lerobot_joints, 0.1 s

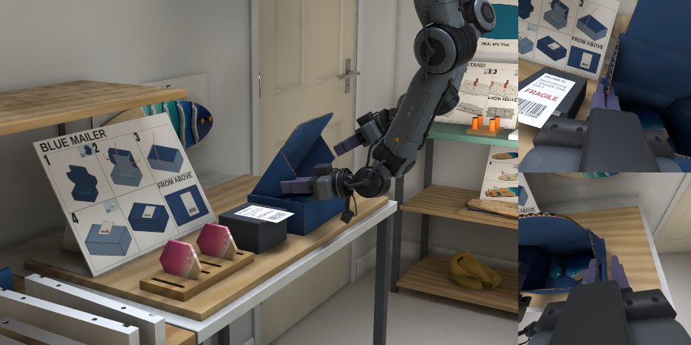R joints -32 10 -58 83 68 -1 21, 182 -117 181, 82 -19 -54, -21 -98 4, 25. L joints -22 1 -31 54 29 46 17, 281 95 131, 97 -19 -16, -18 -98 5, 6. Torso joints 756. Base. Camera -61 1681 589, 24 -94 -25, -97 -25 -1
{"right_j1.pos": -31.8, "right_j2.pos": 10.3, "right_j3.pos": -57.5, "right_j4.pos": 83.2, "right_j5.pos": 68.1, "right_j6.pos": -0.9, "right_j7.pos": 20.9, "right_grip.pos": 27, "left_j1.pos": -21.8, "left_j2.pos": 0.9, "left_j3.pos": -31.0, "left_j4.pos": 53.5, "left_j5.pos": 28.6, "left_j6.pos": 45.9, "left_j7.pos": 16.7, "left_grip.pos": 7, "t1.pos": 756.4, "forward.pos": 0.0, "left.pos": 0.0, "turn_left.pos": 0.0}

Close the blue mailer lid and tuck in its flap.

{"right_j1.pos": -32.6, "right_j2.pos": 22.4, "right_j3.pos": -60.1, "right_j4.pos": 96.0, "right_j5.pos": 63.9, "right_j6.pos": -8.0, "right_j7.pos": 8.5, "right_grip.pos": 27, "left_j1.pos": -21.7, "left_j2.pos": 0.7, "left_j3.pos": -30.9, "left_j4.pos": 53.3, "left_j5.pos": 28.6, "left_j6.pos": 46.0, "left_j7.pos": 16.7, "left_grip.pos": 0, "t1.pos": 756.9, "forward.pos": 0.0, "left.pos": 0.0, "turn_left.pos": 0.0}
